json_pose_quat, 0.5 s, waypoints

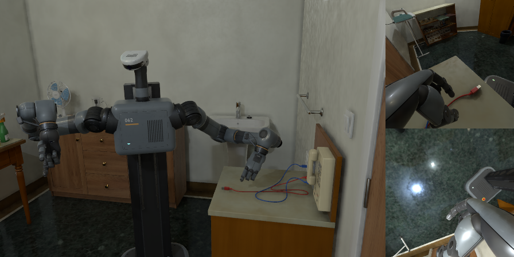R 396 -358 273, 89 12 -45, -45 1 -89, 41, tips 17 7 124, 27 85 125, 6 44 75, -13 40 67. L 223 453 67, -35 -22 -91, -83 51 20, 13, tips 16 -25 123, 25 -67 124, 6 -44 75, -13 -40 66. Base. Camera 1468 11 661, -95 15 -26, 16 99 -3
{"right": {"position": [0.396, -0.358, 0.273], "rotation": [0.406, -0.622, 0.581, -0.333], "gripper": 0.041, "thumb": [0.017, 0.007, 0.124], "index": [0.027, 0.085, 0.125], "middle": [0.006, 0.044, 0.075], "ring": [-0.013, 0.040, 0.067]}, "left": {"position": [0.223, 0.453, 0.067], "rotation": [0.213, 0.493, -0.843, 0.005], "gripper": 0.013, "thumb": [0.016, -0.025, 0.123], "index": [0.025, -0.067, 0.124], "middle": [0.006, -0.044, 0.075], "ring": [-0.013, -0.040, 0.066]}, "base": [0.000, 0.000, 0.000]}

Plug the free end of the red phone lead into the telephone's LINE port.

{"right": {"position": [0.396, -0.359, 0.273], "thumb": [0.017, 0.008, 0.124]}, "left": {"position": [0.221, 0.407, 0.045], "rotation": [0.329, 0.578, -0.740, 0.102], "thumb": [0.015, -0.025, 0.123], "middle": [0.006, -0.044, 0.074], "ring": [-0.013, -0.041, 0.066]}}
